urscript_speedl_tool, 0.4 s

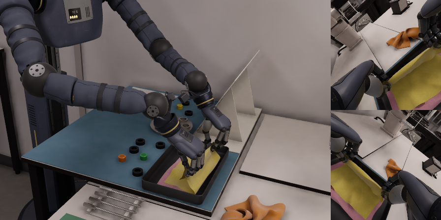R 79 590 907, -2 99 14, 96 6 -26, 0, tips 16 42 124, 21 56 125, 3 51 125, -13 48 121, -27 51 109. L 166 610 1058, -9 100 -3, -83 -6 56, 0, tips 15 -36 123, 20 -49 125, 4 -48 124, -13 -47 122, -28 -49 109. Base. Camera 670, 1 41 91, 100 -2 0

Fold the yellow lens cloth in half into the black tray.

speedl(in_tool([0.000, -0.034, 0.028, 0.07, 0.02, 0.01]), a=5) # right
rq_move(255) # right
set_thumb([0.000, 0.000, 0.000]) # right
set_index([0.000, 0.000, 0.000]) # right
set_middle([0.000, 0.000, 0.000]) # right
set_ring([0.000, 0.000, 0.000]) # right
set_little([0.000, 0.000, 0.000]) # right
speedl(in_tool([0.002, 0.010, 0.013, -0.08, 0.02, 0.00]), a=5) # left
rq_move(255) # left
set_thumb([0.000, 0.000, 0.000]) # left
set_index([0.000, 0.000, 0.000]) # left
set_middle([0.000, 0.000, 0.000]) # left
set_ring([0.000, 0.000, 0.000]) # left
set_little([0.000, 0.000, 0.000]) # left
set_base([0.000, 0.000, 0.000])
